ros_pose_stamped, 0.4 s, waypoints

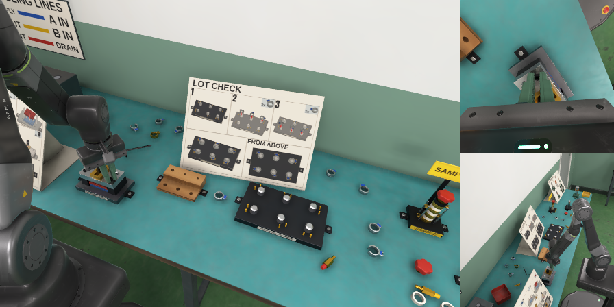R 381 79 81, 0 1 -100, -87 49 1, 8. Base. Camera -40 -415 716, 70 23 -68, 36 -93 5
pose: {position: {x: 0.3807, y: 0.0792, z: 0.0810}, orientation: {x: -0.504, y: 0.864, z: 0.004, w: 0.002}}
gripper: {position: 0.0078}
base: {forward: 0.0000, left: 0.0000, turn_left: 0.000}

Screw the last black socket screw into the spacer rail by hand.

pose: {position: {x: 0.3804, y: 0.0780, z: 0.0815}, orientation: {x: -0.369, y: 0.929, z: 0.001, w: 0.000}}
gripper: {position: 0.0228}
base: {forward: 0.0001, left: 0.0006, turn_left: 0.000}
